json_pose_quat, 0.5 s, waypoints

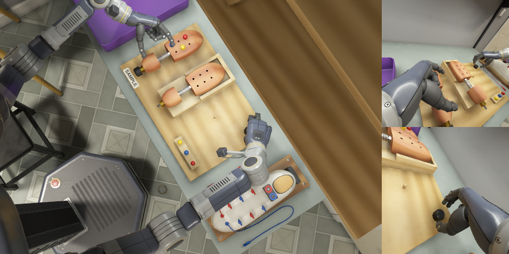R 711 -147 47, 12 10 -99, 72 67 16, 48, tips 15 15 124, 24 78 125, 6 78 125, -10 40 66, -21 39 60. L 599 238 132, -15 -80 -58, -98 18 0, 59, tips 15 3 124, 15 -97 125, 6 -44 74, -10 -40 66, -21 -39 60. Base. Camera 421 -196 1329, 10 13 -99, 83 -56 1
{"right": {"position": [0.711, -0.147, 0.047], "rotation": [0.036, 0.398, 0.914, 0.072], "gripper": 0.048, "thumb": [0.015, 0.015, 0.124], "index": [0.024, 0.078, 0.125], "middle": [0.006, 0.078, 0.125], "ring": [-0.010, 0.040, 0.066], "little": [-0.021, 0.039, 0.060]}, "left": {"position": [0.599, 0.238, 0.132], "rotation": [0.353, 0.568, -0.683, 0.295], "gripper": 0.059, "thumb": [0.015, 0.003, 0.124], "index": [0.015, -0.097, 0.125], "middle": [0.006, -0.044, 0.074], "ring": [-0.010, -0.040, 0.066], "little": [-0.021, -0.039, 0.060]}, "base": [0.000, 0.000, 0.000]}

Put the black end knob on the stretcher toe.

{"right": {"position": [0.712, -0.147, 0.028], "gripper": 0.032, "thumb": [0.015, 0.022, 0.124], "index": [0.024, 0.068, 0.125], "middle": [0.006, 0.068, 0.125]}, "left": {"index": [0.016, -0.097, 0.125]}}
